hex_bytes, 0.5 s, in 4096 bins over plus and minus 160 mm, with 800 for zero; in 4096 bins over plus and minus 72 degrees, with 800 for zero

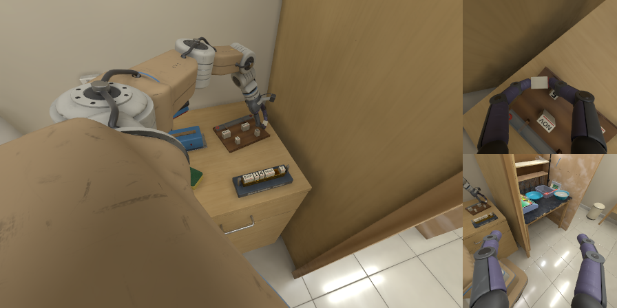R 374 145 -291, 39 44 81, 90 0 -44, 126, tips 0 -74 146, 0 74 147. L 144 525 620, 43 90 -1, -31 13 -94, 26, tips 0 22 146, 0 -21 146. Base. Head 58 50. Camera 591, 0 76 64, 100 0 0

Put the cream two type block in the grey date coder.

7FF8088048008008000008008008008008008008A794E7AF6FF711DD9EC08007A37D18008847B9800800800800800
